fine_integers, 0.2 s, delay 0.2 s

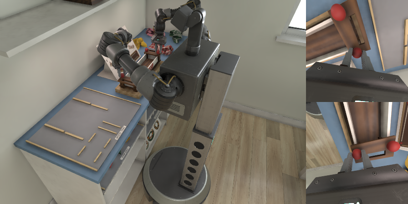R 466 -493 144, 0 -1 -100, 99 11 0, 27. L 525 -66 144, 1 0 -100, 48 88 0, 27. Base. Camera -196 870 948, 34 -66 -67, -88 -48 3
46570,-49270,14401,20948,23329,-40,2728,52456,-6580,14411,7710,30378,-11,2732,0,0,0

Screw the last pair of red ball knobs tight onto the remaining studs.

46450,-49412,17459,20962,23337,-44,0,52561,-6785,17524,7717,30389,-5,0,1,0,3
